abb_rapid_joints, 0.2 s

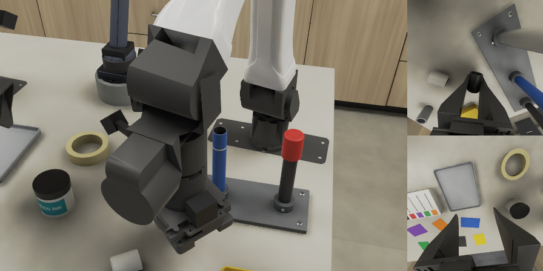R joints 42 12 95 73 90 36, 262 -84 104, 0 1 -100, -10 100 1, 75. L joints 10 7 119 58 88 63, 300 211 33, -6 -2 -100, -80 60 4, 25. Camera 676 387 499, -74 -24 -62, -31 95 0
T_ROB_R: MoveAbsJ [41.8,12.4,94.5,72.8,89.8,36.2], vmax, fine, tool0;
T_ROB_R: g_MoveTo 75.0;
T_ROB_L: MoveAbsJ [10.4,6.5,118.8,57.8,88.4,63.3], vmax, fine, tool0;
T_ROB_L: g_MoveTo 25.0;

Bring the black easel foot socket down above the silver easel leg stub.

T_ROB_L: MoveAbsJ [14.7,1.3,118.1,60.1,94.6,63.5], vmax, fine, tool0;
T_ROB_L: g_MoveTo 15.0;
